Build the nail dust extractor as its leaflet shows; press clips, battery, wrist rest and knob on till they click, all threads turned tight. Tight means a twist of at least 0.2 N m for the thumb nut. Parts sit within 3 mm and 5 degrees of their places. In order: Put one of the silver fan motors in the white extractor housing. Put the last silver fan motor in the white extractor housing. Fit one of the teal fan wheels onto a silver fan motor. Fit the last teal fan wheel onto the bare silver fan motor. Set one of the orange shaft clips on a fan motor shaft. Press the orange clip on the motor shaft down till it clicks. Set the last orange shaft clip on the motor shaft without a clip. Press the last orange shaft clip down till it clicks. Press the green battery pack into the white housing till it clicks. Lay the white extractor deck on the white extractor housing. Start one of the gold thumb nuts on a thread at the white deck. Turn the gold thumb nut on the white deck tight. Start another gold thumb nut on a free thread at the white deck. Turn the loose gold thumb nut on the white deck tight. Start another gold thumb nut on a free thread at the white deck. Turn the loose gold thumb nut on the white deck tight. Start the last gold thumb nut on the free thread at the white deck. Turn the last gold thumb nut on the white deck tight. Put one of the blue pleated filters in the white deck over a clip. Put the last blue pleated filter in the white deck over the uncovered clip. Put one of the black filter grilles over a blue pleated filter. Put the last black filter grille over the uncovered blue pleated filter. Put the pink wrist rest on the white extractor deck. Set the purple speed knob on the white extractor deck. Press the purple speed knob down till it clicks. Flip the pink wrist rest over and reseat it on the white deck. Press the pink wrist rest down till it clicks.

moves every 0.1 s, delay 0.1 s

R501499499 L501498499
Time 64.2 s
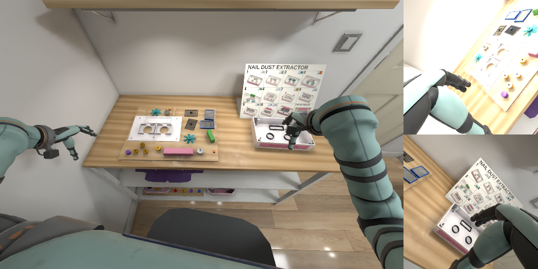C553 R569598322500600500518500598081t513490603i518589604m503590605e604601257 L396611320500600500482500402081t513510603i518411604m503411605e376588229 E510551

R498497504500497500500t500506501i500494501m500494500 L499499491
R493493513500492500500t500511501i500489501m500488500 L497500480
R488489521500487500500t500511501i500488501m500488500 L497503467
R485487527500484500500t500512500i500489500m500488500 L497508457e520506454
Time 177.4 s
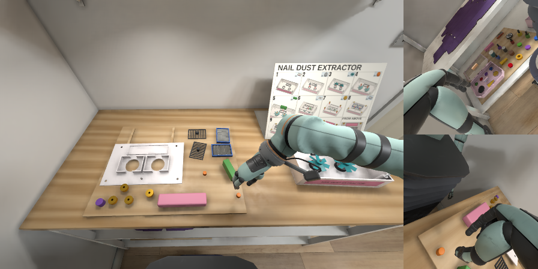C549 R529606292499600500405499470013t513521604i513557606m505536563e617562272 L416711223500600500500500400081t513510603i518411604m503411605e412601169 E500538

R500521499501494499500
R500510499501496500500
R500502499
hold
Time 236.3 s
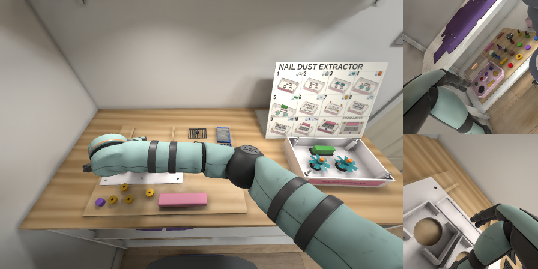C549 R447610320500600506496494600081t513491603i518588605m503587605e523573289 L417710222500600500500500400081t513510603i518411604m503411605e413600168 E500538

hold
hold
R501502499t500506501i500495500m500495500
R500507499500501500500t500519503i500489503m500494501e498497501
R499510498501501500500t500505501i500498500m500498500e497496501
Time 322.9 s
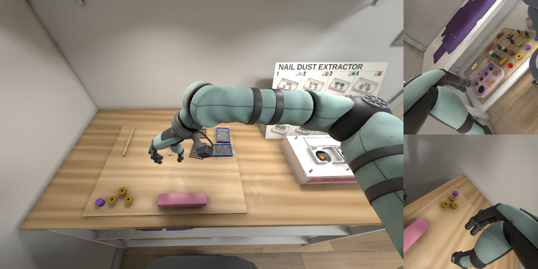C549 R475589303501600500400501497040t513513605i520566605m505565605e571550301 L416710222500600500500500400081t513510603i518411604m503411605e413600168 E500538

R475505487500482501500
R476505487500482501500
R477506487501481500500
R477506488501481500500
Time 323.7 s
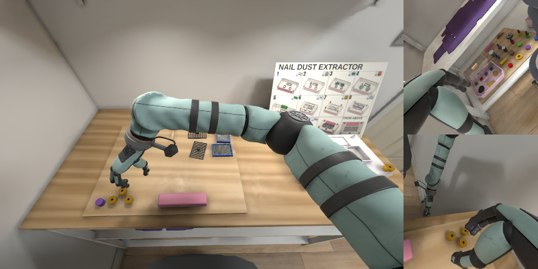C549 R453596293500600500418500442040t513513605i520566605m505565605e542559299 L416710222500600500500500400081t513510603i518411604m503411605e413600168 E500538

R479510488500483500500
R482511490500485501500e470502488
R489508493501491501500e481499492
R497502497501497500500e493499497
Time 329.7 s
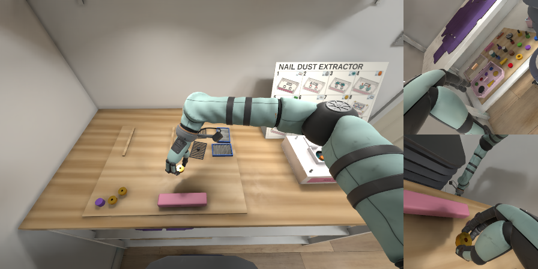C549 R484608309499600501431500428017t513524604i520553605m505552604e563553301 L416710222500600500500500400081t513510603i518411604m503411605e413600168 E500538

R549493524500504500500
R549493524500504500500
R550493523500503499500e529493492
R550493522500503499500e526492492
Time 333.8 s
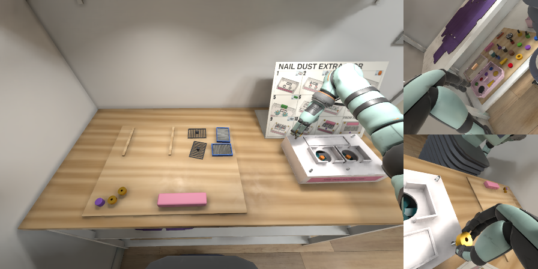C549 R588604341500600500415500448016t513524604i520553605m505552604e604564284 L416710222500600500500500400081t513510603i518411604m503411605e412600168 E500538

hold
hold
R501499499
R502500499
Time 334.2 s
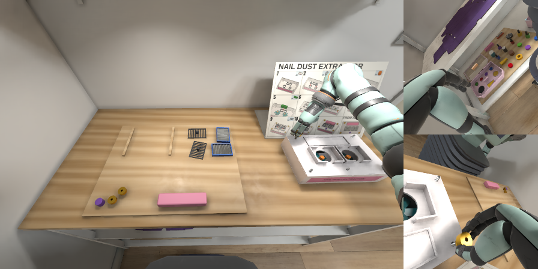C549 R589604341500600500415500448016t514524604i520553605m506552605e604564284 L416710222500600500500500400081t513510603i518411604m503411605e412600168 E500538

R503501500
R501500500
R500499499500499500500
R500499498
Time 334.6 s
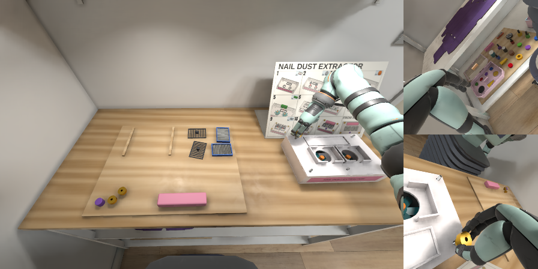C549 R589604341500600500415500448016t514524604i520554605m506552605e603564284 L416710222500600500500500400081t513510603i518411604m503411605e412600168 E500538

R500498498500500500500
R501498498
R502498498
Rm499494497
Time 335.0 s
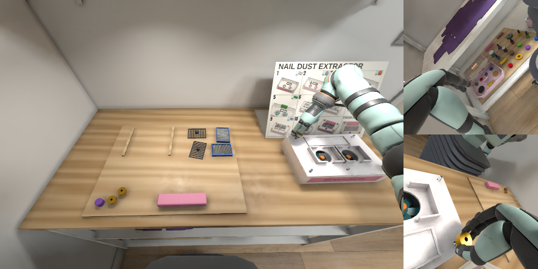C549 R589604341499600500415500447016t514524604i520554605m506552605e604564284 L416710222500600500500500400081t513510603i518411604m503411605e412600168 E500538

R501499500
R501500500
R500501499
R500503499
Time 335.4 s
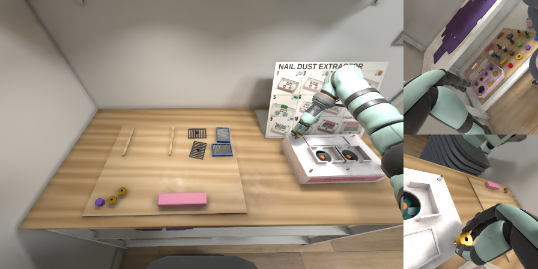C549 R589605341499600500415500447016t514524604i520554605m505552604e604564284 L416710222500600500500500400081t513510603i518411604m503411605e412600168 E500538

R500503499
R500501499
Rt501516495
hold
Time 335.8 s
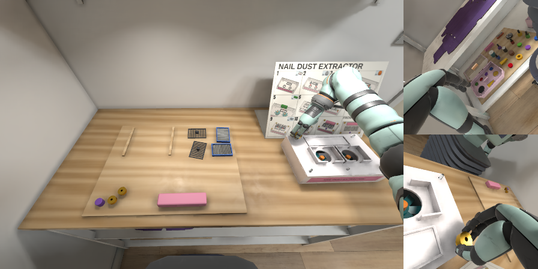C549 R589606341499600500415500447016t514524604i520554605m505552604e603565284 L416710222500600500500500400081t513510603i518411604m503411605e412600168 E500538

hold
R500499500500521500500t501515496i498489497
R500499500500542500500t501514496i498490497m500496498
R501498499500549500500m500497499
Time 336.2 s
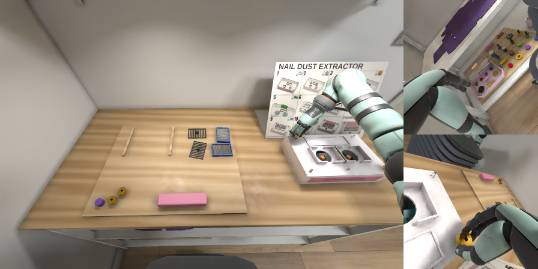C549 R589606341500600500406500467016t514524604i520553605m505551604e606566282 L416710222500600500500500400081t513510603i518411604m503411605e412600168 E500538

R501499499500550501500t501513496i499491497
R501499500501551501500
R501499500501550500500
R501499499500550500500t501512497
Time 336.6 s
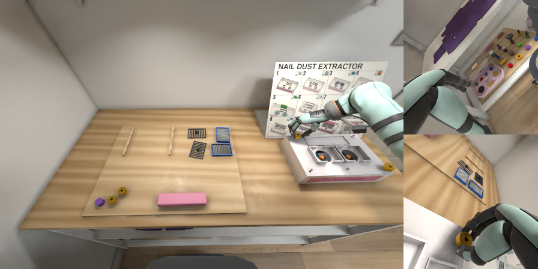C549 R590606341500600500409500541016t513524604i521553605m505552604e619572265 L416710222500600500500500400081t513510603i518411604m503411605e412600168 E500538

R500499499500550501500e516493472
R500499499501550501500
R500499499501550500500
R500499499500549500500e502494499
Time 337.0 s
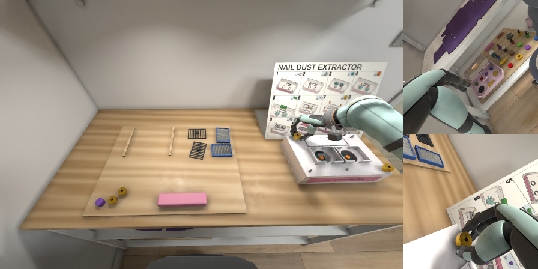C549 R590607341500600500462500592016t512523604i521553605m505552604e626569253 L416710223500600500500500400081t513510603i518411604m503411605e412601169 E500538

R500499499500549501500
R500499499500550501500
R500499499500551500500
R500499500500550500500
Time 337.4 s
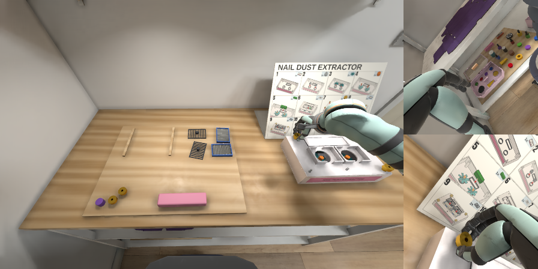C549 R590607341499600500535500594016t512523604i521553605m505552604e625568256 L416710223500600500500500400081t513510603i518411604m503411605e412601169 E500538

R499499500500550500500
R499499499499551500500t504513496i498493498m501498499
R499499499499547500500e478488534
R500498500500528499500
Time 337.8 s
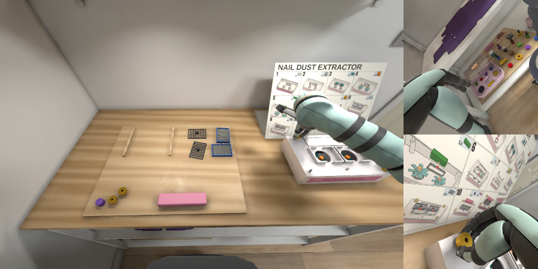C549 R590607341500600501590500545017t511523604i520552605m505552604e616569270 L416710223500600500500500400081t513510603i518411604m503411605e412601169 E500538

R500498500500510500500
hold
hold
R500499500499499500500t504510498i499495499
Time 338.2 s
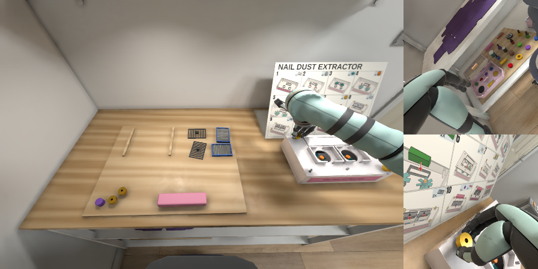C549 R590606341500600501596499529017t511523604i520552605m506552604e613566275 L416710222500600500500500400081t513510603i518411604m503411605e412600169 E500538

R500499500499498500500t501504500i500498500m500499500
R500499499499497501500t500499500i500501500m500501500
R500499499500493501500t500499500i500501500m500502500
R499500499500475501500t500499500i500502500m500502500
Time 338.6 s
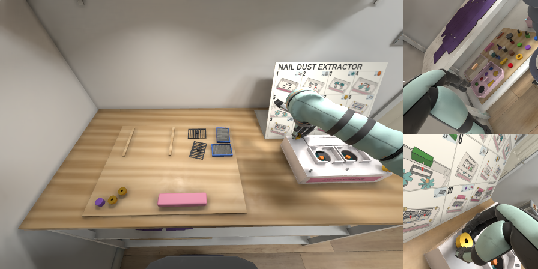C549 R590606341501600501594499533020t511521605i520553605m506553604e613566274 L416710222500600500500500400081t513510603i518411604m503411605e412600168 E500538

R499500499500457501500t500498500i500503500m500503500
R500499498500448500500t500495500i500507500m500507500
R500498499501446500500t501496500i500507500m500507500
R500498499501446500500
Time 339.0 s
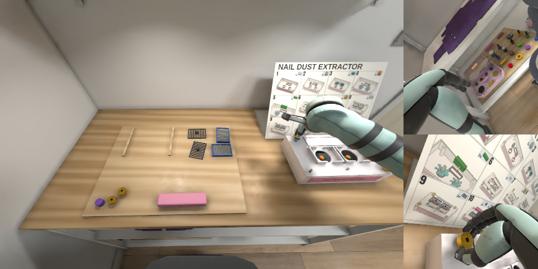C549 R590607341500600500556500583028t511518604i520558605m506558604e620570263 L416710222500600500500500400081t513510603i518411604m503411605e412600168 E500538

R500498500500446501500m500502501
R500498500500447501500t501500500
R500498500501447501500
R500498500501447501500
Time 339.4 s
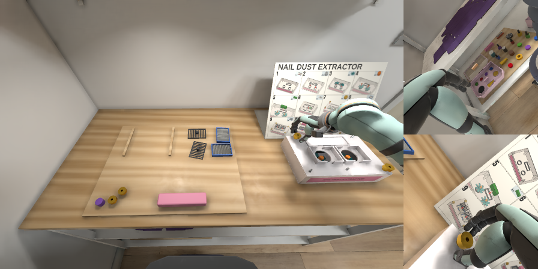C549 R590607341501600500478500598033t512516604i520562605m506562605e627567253 L416710223500600500500500400081t513510603i518411604m503411605e412600169 E500538

R499498500500447501500
R499498500500447501500
R499498500501446500500
R499498499501446500500
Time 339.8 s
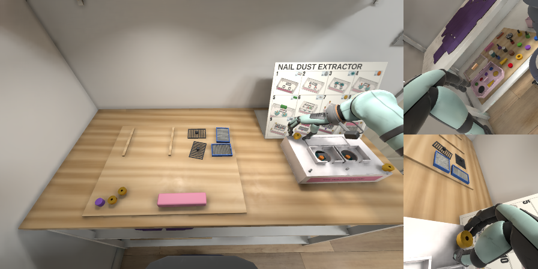C549 R590607341499600500415500552033t513517604i520562605m506562605e623570258 L416710222500600500500500400081t513510603i518411604m503411605e412600169 E500538

R499497499500446500500
R499498499500446499500
R499498499500450499500
R499497499500469498500
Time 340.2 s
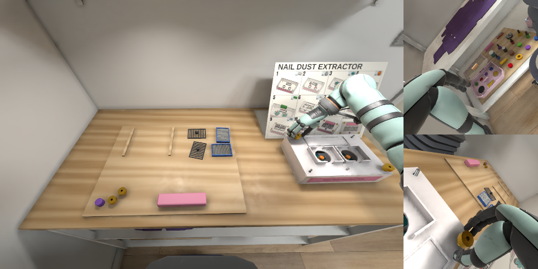C549 R589607341498600500404498474033t513517604i520562605m506562605e611569276 L416710222500600500500500400081t513510603i518411604m503411605e412600168 E500538

hold
hold
R501499499500500500500
hold
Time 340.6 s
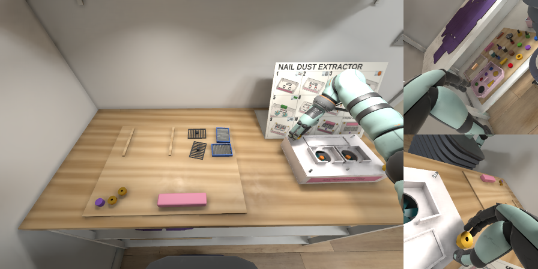C549 R590607341499600500410499457033t513517604i520562605m506562605e606566282 L416710222500600500500500400081t513510603i518411604m503411605e412600168 E500538

hold
hold
hold
R499498498
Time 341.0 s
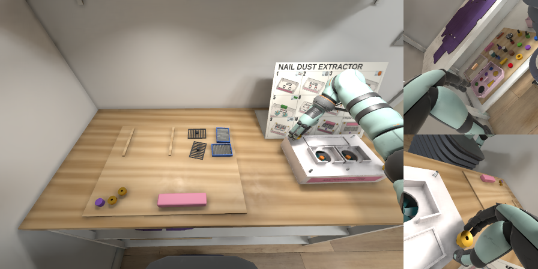C549 R590607341499600500410499457033t513517604i520562605m506562605e605566282 L416710222500600500500500400081t513510603i518411604m503411605e412600168 E500538

hold
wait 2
Rt500505500i500495500m500494500
hold
Rt500505500i500494500m500494500
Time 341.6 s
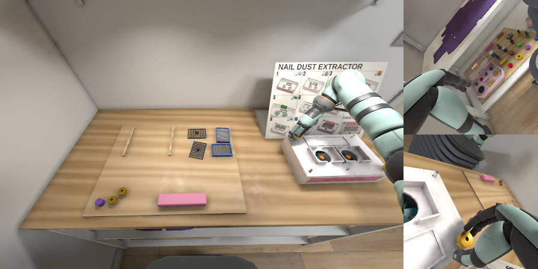C549 R589607341499600500410499457031t513517604i520561605m506561606e605566282 L416710222500600500500500400081t513510603i518411604m503411605e412600168 E500538

Rt500504500i500494500m500494500
Rt500504500i500494500m500494500
Rt500504500i500499500m500497500
Rt500501500i500497499m500498499
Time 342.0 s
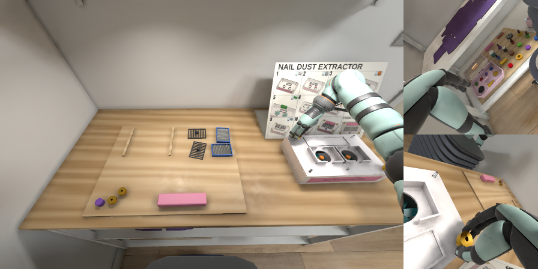C549 R589607341499600500410499457019t513523605i520555606m506554606e605566282 L416710222500600500500500400081t513510603i518411604m503411605e412600168 E500538

Rt500507498i499495498m499496498
Rt501512497i499492498m499493497
Rt501513496m499493497
R500498498500512500500t501513496i499491498m500492497
R500499498500534499500
R501499498500550499500t502513496
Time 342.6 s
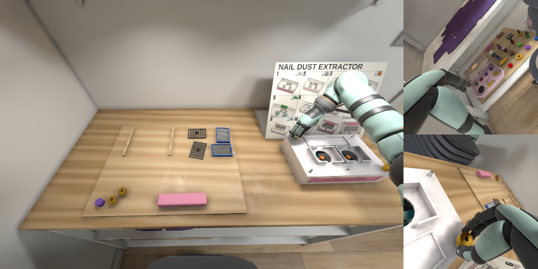C549 R589607341500600500405499470016t512524604i521553606m505552605e607567280 L416710222500600500500500400081t513510603i518411604m503411605e412600168 E500538

R502498498500555500500t503514496m500494498
R502499498500555501500
R501499498500555501500e525500459
R501499497500555500500
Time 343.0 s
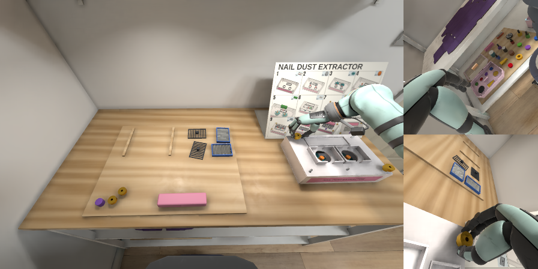C549 R590607341500600499413501549016t511524604i521553606m506553606e621570263 L416710222500600500500500400081t513510603i518411604m503411605e412600168 E500538

R501499497500555500500
R500499497500555500500t505512496m499492496e510485485
R499499497500555500500
R499499497500555501500
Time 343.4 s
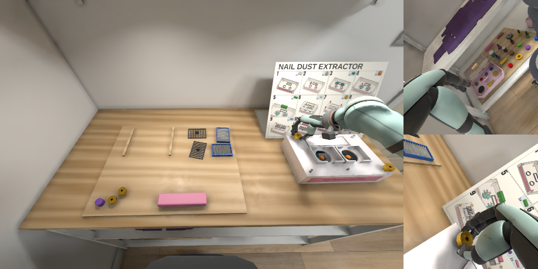C549 R590607340500600499477501597016t512525604i521554606m505553605e627565252 L416710222500600500500500400081t513510603i518411604m503411605e412600168 E500538

R498499497501555500500
R498499498500555499500t503512497i497490497m500493498
R498499498500555500500
R498499498499555500500
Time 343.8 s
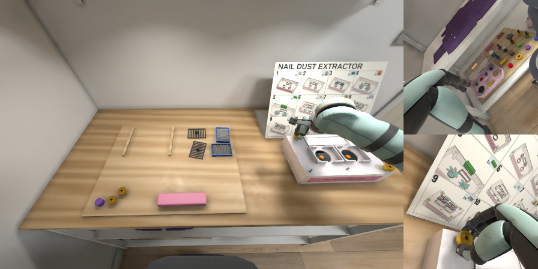C549 R590607340498600500557501582016t514525604i520555606m505552605e624565259 L416710222500600500500500400081t513510603i518411604m503411605e412600168 E500538

R497499499499555499500
R498498499499542498500
R498498499500520498500
Rt501513496i499490497
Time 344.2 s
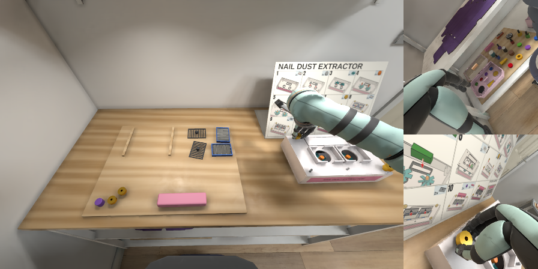C549 R590607340499600500596501529016t514524604i520554606m505552605e614564274 L416710222500600500500500400081t513510603i518411604m503411605e412600168 E500538

R499498499500501500500
hold
hold
R499499499500499500500t500507499i499495499m500497499
R499499499500498501500t501500500i499500500m500499500
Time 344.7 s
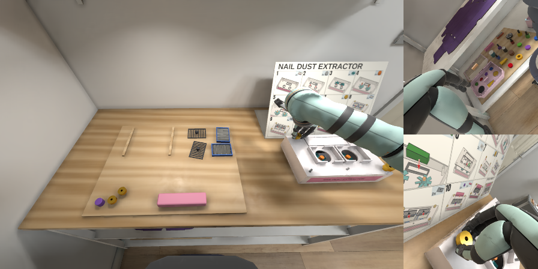C549 R589607340500600500596500527016t514524604i520554606m505552605e613563275 L416710222500600500500500400081t513510603i518411604m503411605e412600168 E500538

R499499499500497501500t500499500i500501500m500501500
R499499499500492500500t500498500i500501500m500502500
R498499499500475500500t500498500i500502500m500502500e511507484
R499499499500457500500t500497500i500502500m500503500
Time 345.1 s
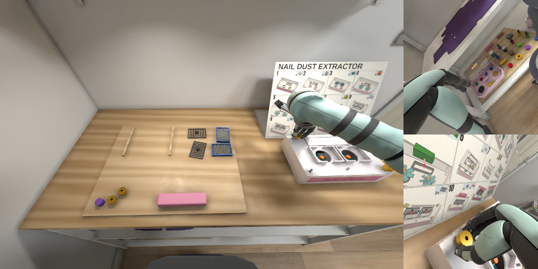C549 R589607340499600500593501538021t514522605i520557606m505554606e614564274 L416710222500600500500500400081t513510603i518411604m503411605e412600168 E500538

R500498499501448500500t500494500i500507499m500509499
R500498500501446500500t499495500m500509499
R499498500501446500500i500504499
R499498500501447501500i500500499m500502500
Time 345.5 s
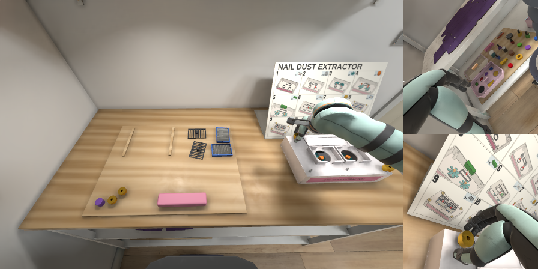C549 R589607340500600499540501592033t513517605i520563605m505563605e623566260 L416710222500600500500500400081t513510603i518411604m503411605e412600169 E500538

R500498499500447501500i500499500m500499500
R501498499500447500500i500499500
R500498500501447501500
R500498500501447501500
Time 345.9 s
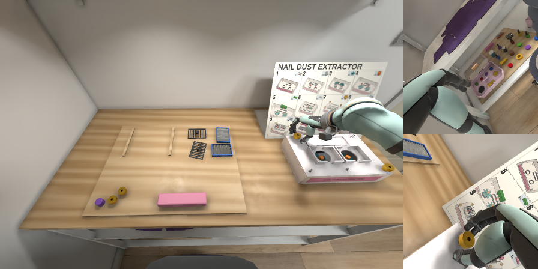C549 R589607340501600499462501592034t513516605i520563605m505563605e628563252 L416710223500600500500500400081t513510603i518411604m503411605e412600169 E500538

R500497500501447501500
R499498500500446501500
R498498500500446500500
R498498499501447499500
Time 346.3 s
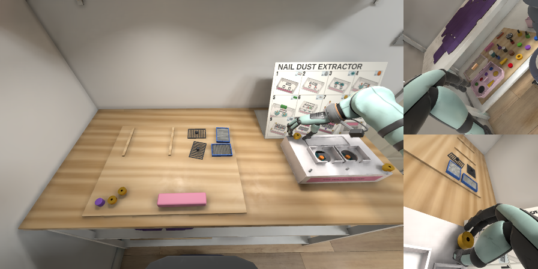C549 R589607340499600499407499536033t513516605i520563605m505563605e622569261 L416710222500600500500500400081t513510603i518411604m503411605e412600168 E500538

R499497499501447499500
R499497499500450499500
R500498499500469499500
R500498499500489498500
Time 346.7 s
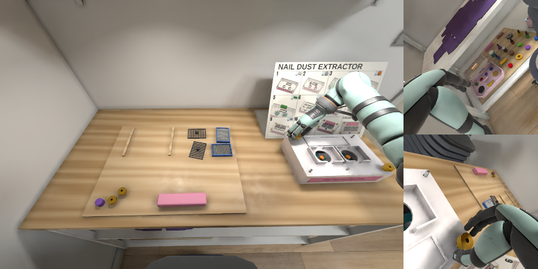C549 R589607340498600500407498464033t513516605i520563605m505563605e609567278 L416710222500600500500500400081t513510603i518411604m503411605e412600168 E500538

hold
R500498498500500499500
Rt500503500i500498500m500498500
Rt500505500i500496500m500496500
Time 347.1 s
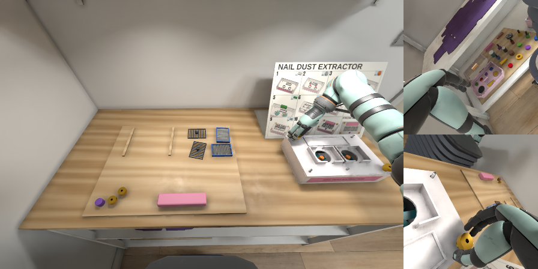C549 R589607340499600500408499460033t513516605i520563605m505562605e607566281 L416710222500600500500500400081t513510603i518411604m503411605e412600168 E500538

Ri500496500m500496500
Rt500505500i500496500m500496500
Rt500504500i500496500m500496500
Rt500499500i500496500m500496500
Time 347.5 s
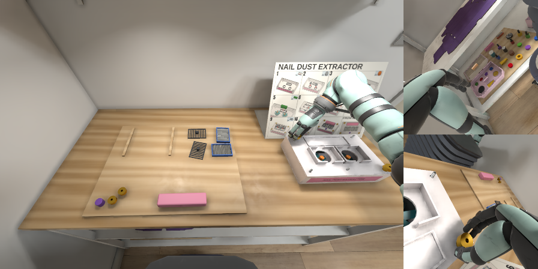C549 R589607340500600500408500460024t513521605i520558605m505558605e607566281 L416710222500600500500500400081t513510603i518411604m503411605e412600168 E500538

Rt500499500i500496500m500496500
Ri500496500m500496500
Ri500495500m500496500
Rt500502500i500499500m501500500
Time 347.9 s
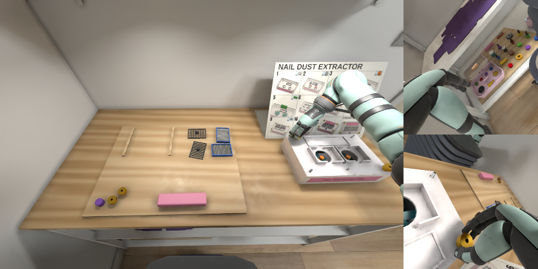C549 R589607340500600500408500460021t513520605i520553605m505553605e607566281 L416710222500600500500500400081t513510603i518411604m503411605e412600168 E500538

Rt500508498i499498499m500498499
Rt501513497i499496498m500496498
R500499499500504500500t501514496i499494498m499494497
R500499499500522500500
R500499499500542500500t502513497i499493498m500493498
R500498498500551500500m500494498
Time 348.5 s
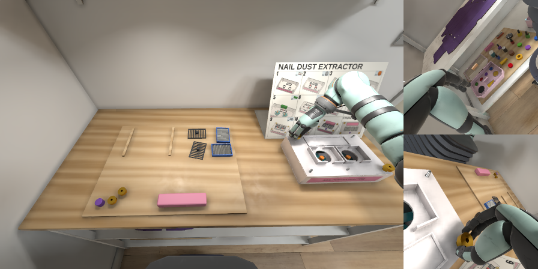C549 R589607340500600500403500474017t512523604i520553605m505553604e610567277 L416710222500600500500500400081t513510603i518411604m503411605e412600168 E500538

R500498498500553500500
R500499499500554501500
R500499499500554501500e521494464
R500498498500553500500
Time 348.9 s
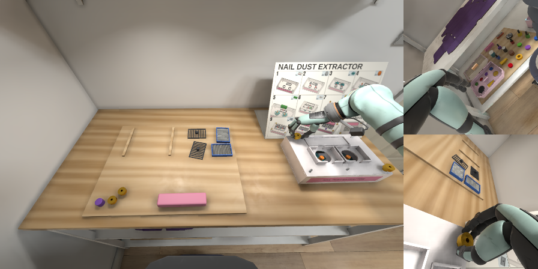C549 R589607340500600499414501550017t512523604i520553605m505553605e623568260 L416710222500600500500500400081t513510603i518411604m503411605e412600168 E500538

R500499498500553500500
R499499498500553500500
R499499498500553500500
R499499499501554500500e494506513
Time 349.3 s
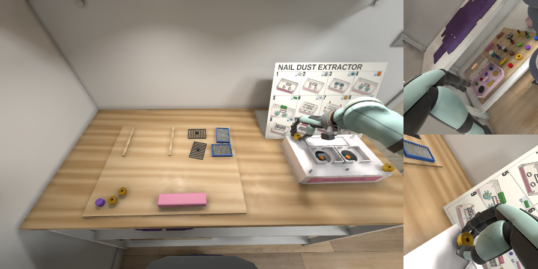C549 R589607341500600499476501597017t512524604i520554605m505554605e628562253 L416710222500600500500500400081t513510603i518411604m503411605e412601169 E500538

R499499499501554500500
R499499498500554500500
R499499498499554500500
R499499499499553499500
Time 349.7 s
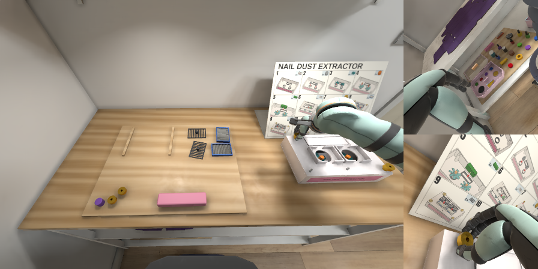C549 R589607340498600500554501584017t512524604i520554605m505553605e623564261 L416710222500600500500500400081t513510603i518411604m503411605e412600168 E500538

R499499499499549498500
R499498499500531498500
R499498499500511499500
hold
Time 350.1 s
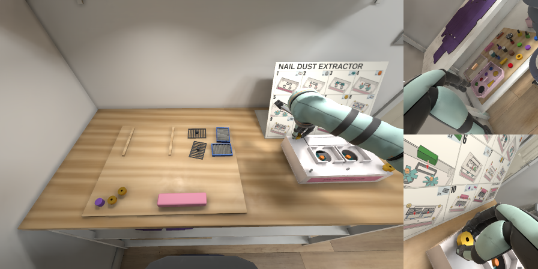C549 R589607340499600500594501534017t512524604i521554605m505553605e615563274 L416710222500600500500500400081t513510603i518411604m503411605e412600168 E500538

hold
R500499499500499500500t502509498i499493498m500495498
R500499499500498500500t501503499i500498499m500498499
R499499499500497500500t500499500i500501500m500501500
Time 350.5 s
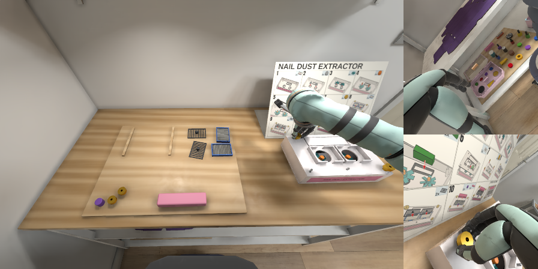C549 R589607340499600500595501533017t512524604i521554605m505553605e614563274 L416710222500600500500500400081t513510603i518411604m503411605e412600168 E500538

R499499499500493500500i500502500m500502500
R499499499500475500500t500498500i500502500m500502500
R500499499500457500500t500497500i500502500m500502500
R500498499501449500500t500494500i499505500m500506500
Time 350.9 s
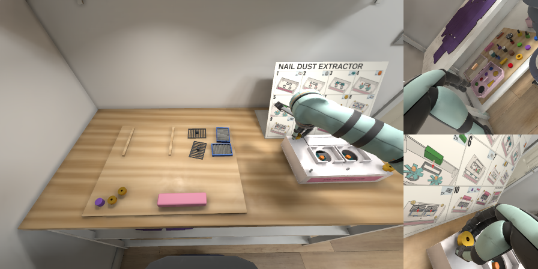C549 R589607340499600500587501550021t513523604i521557605m505556605e617565270 L416710222500600500500500400081t513510603i518411604m503411605e412600168 E500538

R500498499501447500500i499505500m500506500
R500498499501446500500
R500498499501447501500m500502500
R500498500501447501500
